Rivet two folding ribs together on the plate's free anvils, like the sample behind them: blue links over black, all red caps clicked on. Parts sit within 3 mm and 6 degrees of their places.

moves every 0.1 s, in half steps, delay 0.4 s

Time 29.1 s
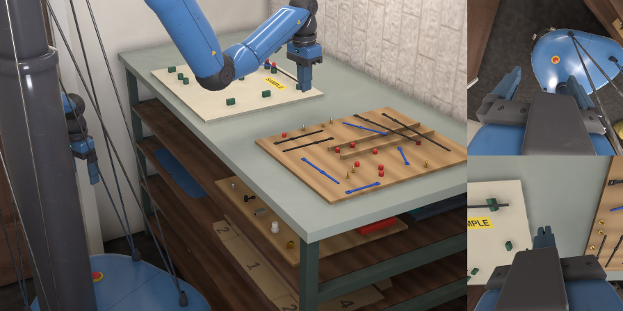C528 R540673670503600501556499417002e484639616 L380740667500600500579500439094e340635616

R411498594502498501500
R410500592500498500500
R410500592500498500500
R414500587
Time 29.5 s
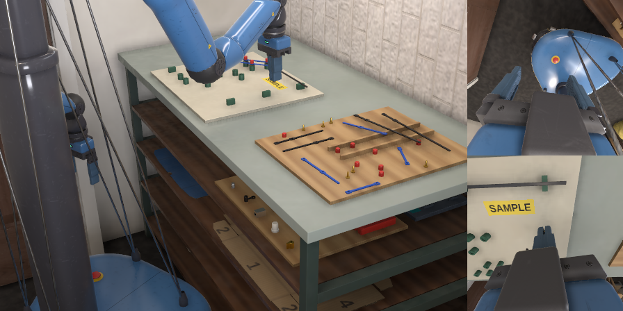C528 R521673692503600502557500418002e478637625 L380740667500600500579500439094e340635616

R420498581502498501500
R431498567
R441500556502498501500
R454500543
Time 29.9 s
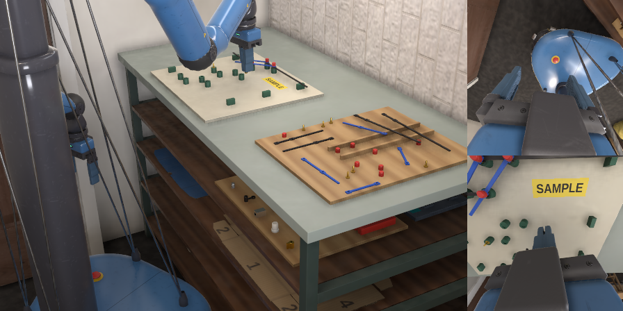C528 R501674711504600501558499419002e473632637 L380740667500600500579500439094e340635616

R466498531
R481498519
R490500509
hold
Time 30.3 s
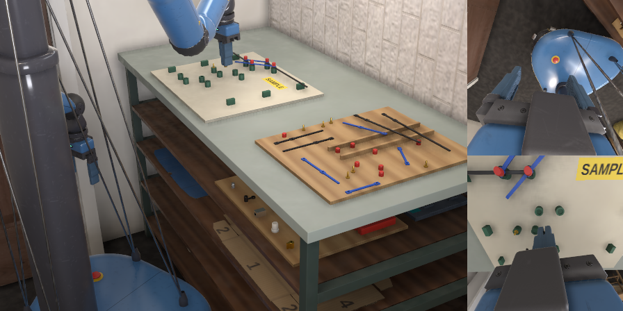C528 R488674724504600502559499419002e468626646 L380740667500600500579500439094e340635616

hold
hold
R500510500
R500520500
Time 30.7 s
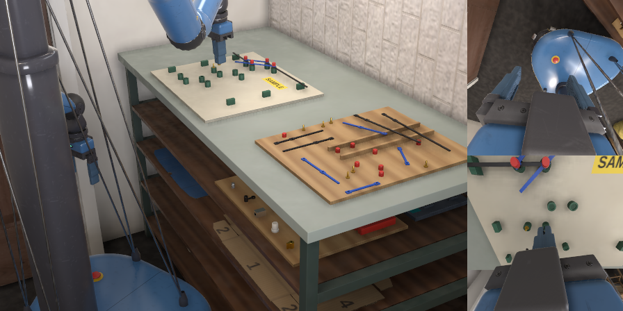C528 R485674727503600502559500419002e467624648 L380740667500600500579500439094e340635615

R500522500
R500520500
R500516500
R500510500
R500506500
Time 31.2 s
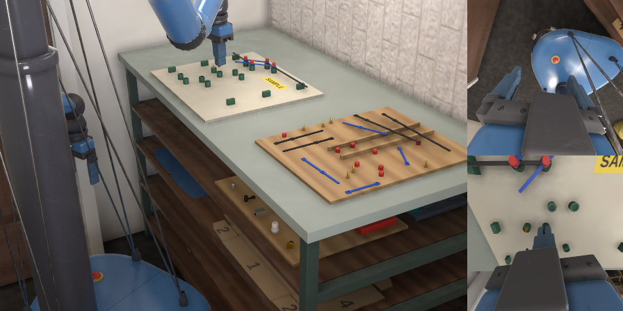C528 R485676727503600502559500419002e467624648 L380740667500600500579500439094e340635615

R500506500
hold
hold
R500500500
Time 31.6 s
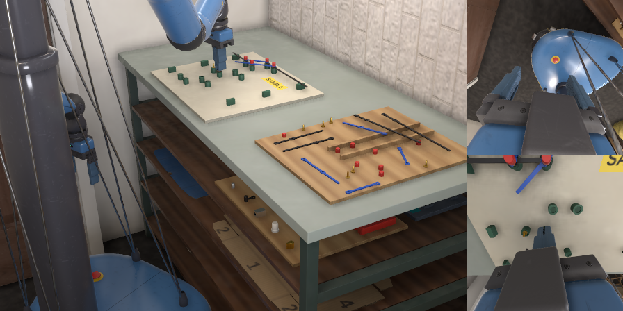C528 R485680727503600502559500419002e467624648 L380740667500600500579500439094e340635615

R500500500500500500509
hold
hold
R500500500500500500519
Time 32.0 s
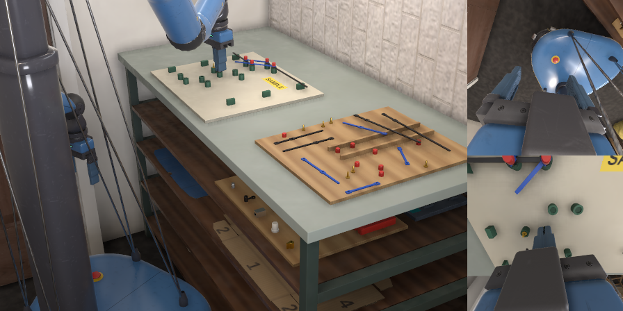C528 R485680727503600502559500419002e467625648 L380740667500600500579500439094e340635615

hold
hold
hold
hold
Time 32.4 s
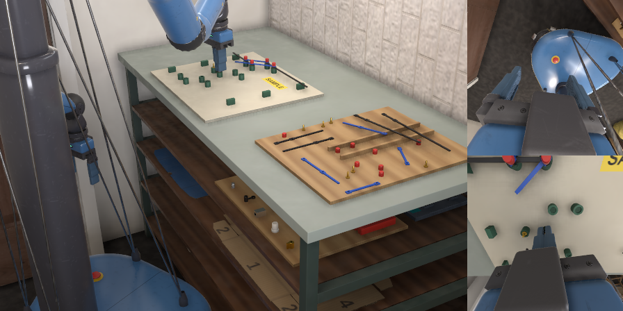C528 R485680727503600502559500419017e467625648 L380740667500600500579500439094e340635615

hold
R500492500
R500486500
R506480496
R512476489
R524480479499500502500
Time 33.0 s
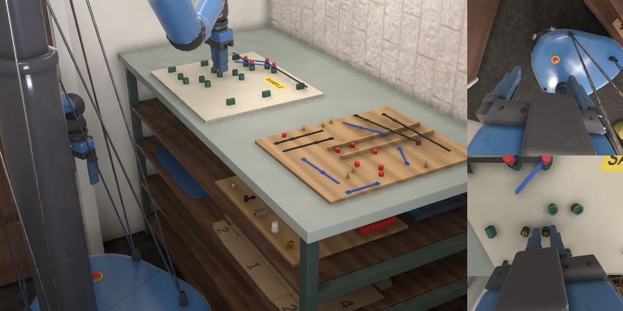C528 R485679727503600502559500419022e467625648 L380740667500600500579500439094e340635615

R539486465
R557492450
R570496437
R581500424
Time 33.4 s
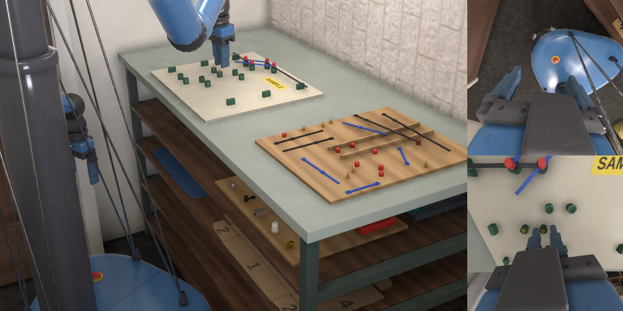C528 R488675725503600502559500419022e468626646 L380740667500600500579500439094e340635615

R588500416
R591500413
R590500410
R588500409
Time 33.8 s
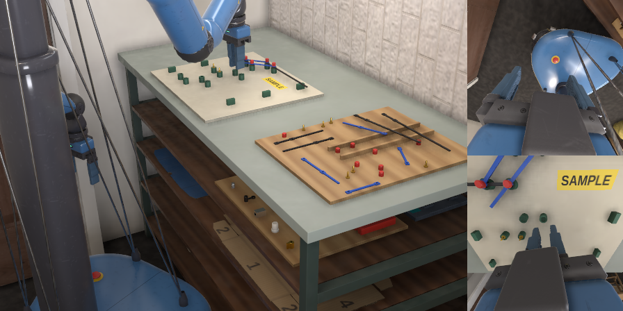C528 R503674711502600502559500419022e473631637 L380740667500600500579500439094e340635615

R586500409497500501500
R586500407
R585500406
R583500404
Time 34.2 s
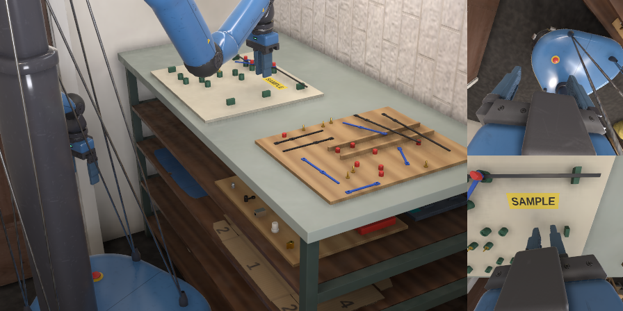C528 R522674692502600502559501419022e479636626 L380740667500600500579500439094e340635615

R581500403
R580500402
R578500402
R578498400498500499500
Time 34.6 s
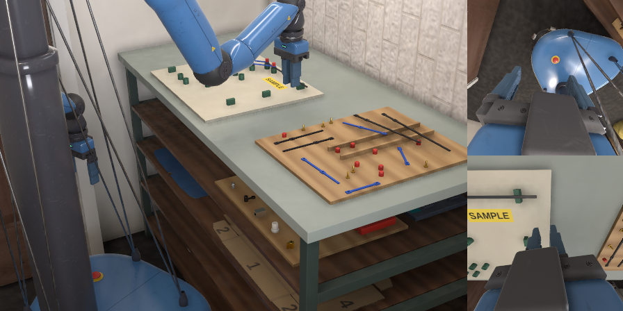C528 R541674671501600502559501420022e485638617 L380740667500600500579500439094e340635615

R576498399
R574500399
R573500398
R571498397
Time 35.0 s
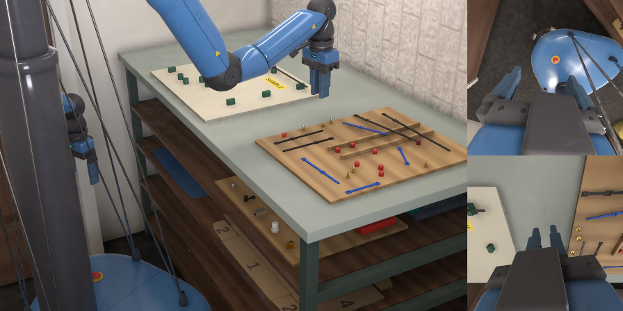C528 R559674649501600501559500420022e492638609 L380740667500600500579500439094e340635615

R569498395497500501500
R568500394
R568500394
R566500392
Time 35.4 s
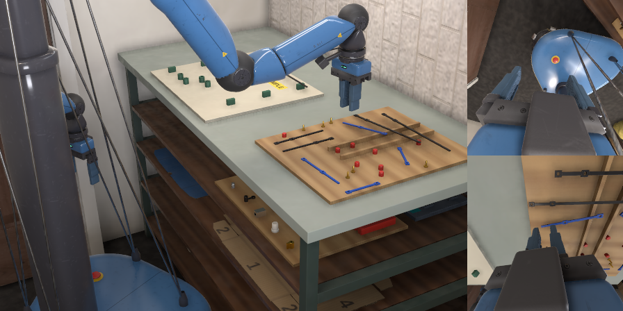C528 R575674626501600501559500420022e500635602 L380740667500600500579500439094e340635615

R564498393
R558498397
R554500404
R545504416
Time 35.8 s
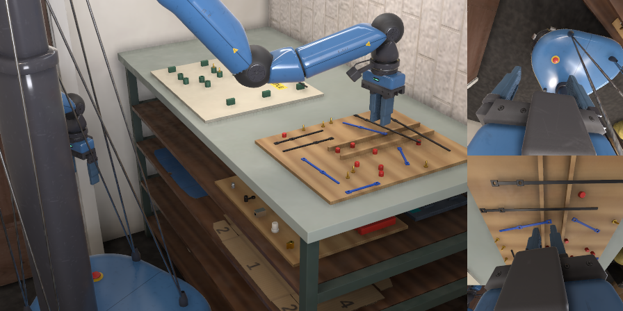C528 R590674602500600501560500420022e511629593 L380740667500600500579500439094e340635615

R536508430
R529514446
R522516461
R512512477
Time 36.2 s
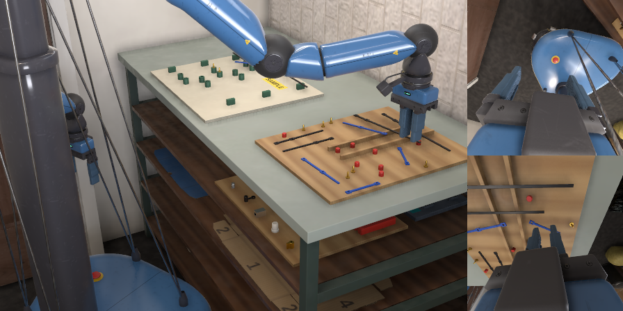C528 R601674581500600501559500420022e522619584 L380740667500600500579500439094e340635615

R506508489
R503504497
hold
hold
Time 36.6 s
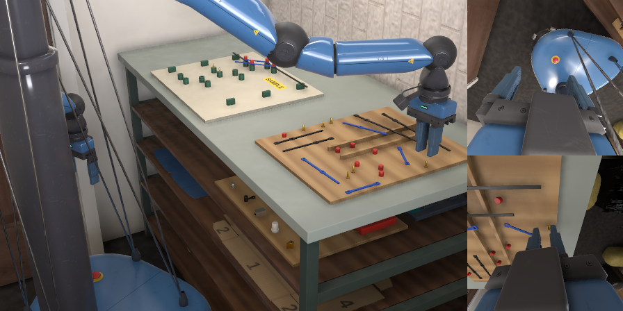C528 R606678572500600500559500420022e527612580 L380740667500600500579500439094e340635615

hold
R500510500499500502496
R498520499
R500520500
R499518502
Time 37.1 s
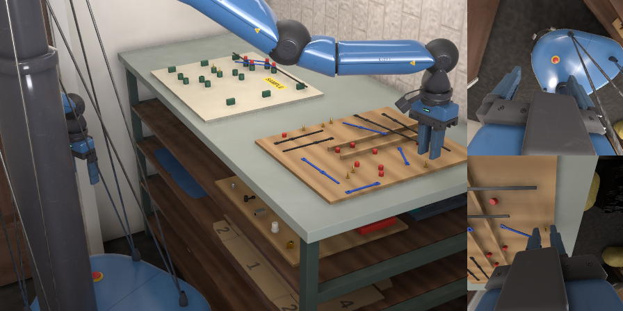C528 R607678571501600500559500420022e527612579 L380740667500600500579500439094e340635615

R500512500
R500508500
R500504500
hold
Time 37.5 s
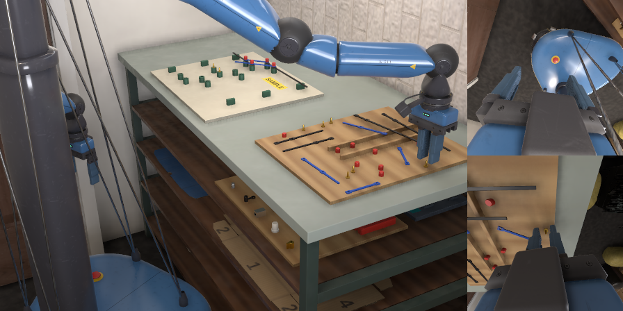C528 R607682571500600500559500420018e528610579 L380740667500600500579500439094e340635615

R500498500500500500488
R500498500
hold
hold
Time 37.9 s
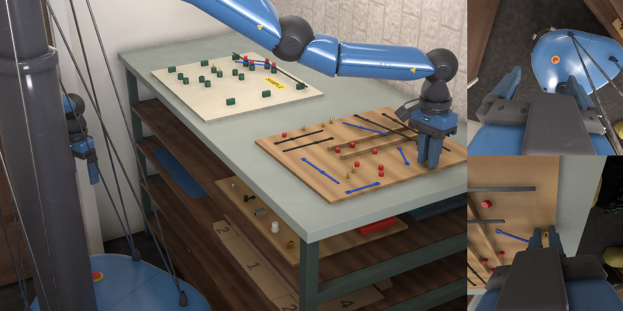C528 R607684571500600500559500420018e529610579 L380740667500600500579500439094e340635615

hold
hold
hold
hold
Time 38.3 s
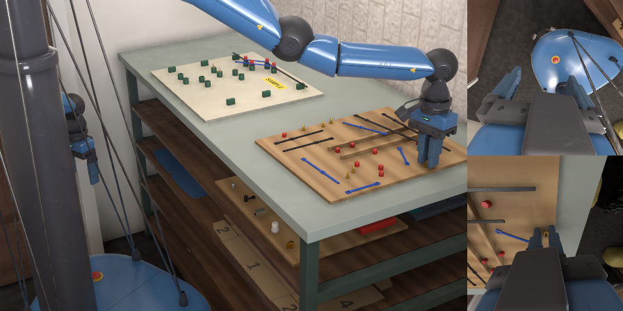C528 R607684571500600500559500420004e529610579 L380740667500600500579500439094e340635615

R500496500 L500494500
R500482500e498486499 L500482500e500482500
R500464500e498470499 L500466500e500466500
R500454500e497462501 L500456500e498458499
R498456499e497464501 L498456499e499458497
R498462499e498462499 L498462499e502460501
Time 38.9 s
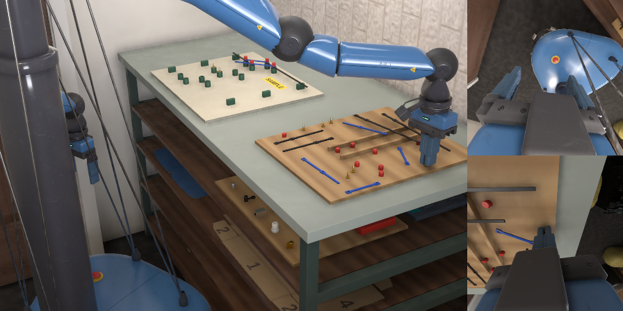C528 R607682571500600500559500420003e529609579 L380738667500600500579500439094e340634615

R500478500e502464501 L500478500e503470505
Re502482501 Le503488505
hold
hold
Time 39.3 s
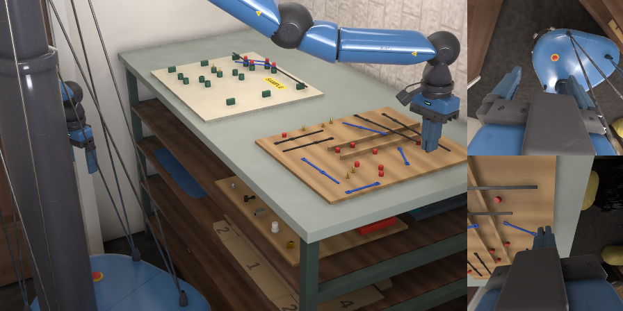C528 R607672571500600500559500420003e528600579 L380729667500600500579500439094e340625615

R500498500
hold
R497498503
R493498508
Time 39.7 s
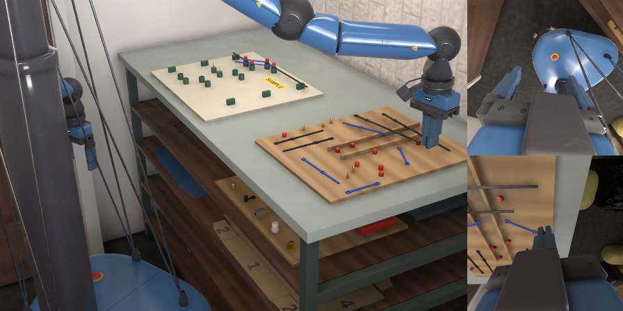C528 R607672571500600500559500420003e529598579 L380728667500600500579500439094e340623615

R487500521
R475502536
R462502555
R450500572
R438500589
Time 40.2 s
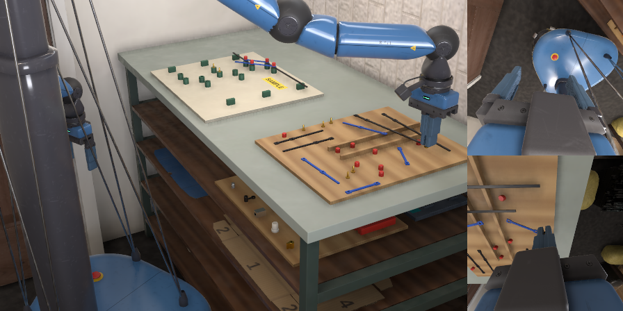C528 R605672573500600500559500420003e526601581 L380728667500600500579500439094e340623615

R430502601
R425502608
R425502610
R425502608
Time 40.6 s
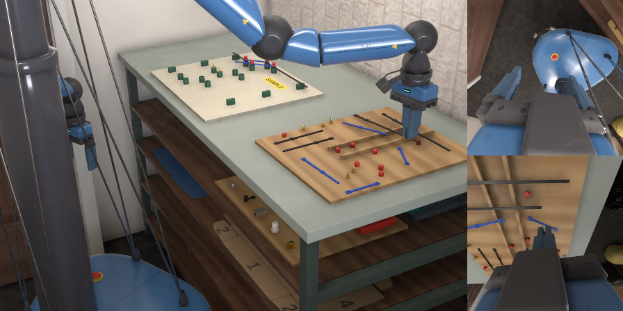C528 R595672589500600500559500420003e515614588 L380728667500600500579500439094e340623615

R425502608
R425502610
R425502610
R426502608
